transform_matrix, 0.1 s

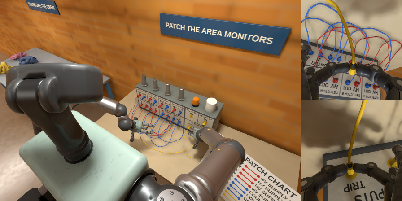R 716 -89 64, 53 19 -82, -8 98 18, 8, tips 0 -16 130, 23 78 145, 0 10 132, -23 77 145. L 488 245 182, 57 10 -82, -27 96 -6, 8, tips 0 16 129, 23 -78 145, 0 -10 132, -23 -78 145. Base. Camera 5 -287 1071, 56 48 -68, 59 -80 -9
right matrix: -0.841 -0.076 0.535 0.716 0.034 0.981 0.192 -0.089 -0.539 0.180 -0.823 0.064; gripper: 0.008; thumb: 0.000 -0.016 0.130; index: 0.023 0.078 0.145; middle: 0.000 0.010 0.132; ring: -0.023 0.077 0.145
left matrix: -0.777 -0.269 0.570 0.488 -0.256 0.961 0.104 0.245 -0.575 -0.065 -0.815 0.182; gripper: 0.008; thumb: 0.000 0.016 0.129; index: 0.023 -0.078 0.145; middle: 0.000 -0.010 0.132; ring: -0.023 -0.078 0.145
base: 0.000 0.000 0.000

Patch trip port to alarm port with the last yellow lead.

right matrix: -0.844 -0.083 0.529 0.721 0.030 0.979 0.203 -0.089 -0.535 0.187 -0.824 0.064; gripper: 0.000; thumb: 0.000 -0.006 0.124; index: 0.023 0.077 0.145; middle: 0.000 -0.007 0.121; ring: -0.023 0.077 0.146
left matrix: -0.777 -0.269 0.570 0.488 -0.257 0.961 0.103 0.245 -0.575 -0.066 -0.815 0.182; gripper: 0.000; thumb: 0.000 0.008 0.123; middle: 0.000 0.001 0.126
base: 0.000 0.000 -0.001
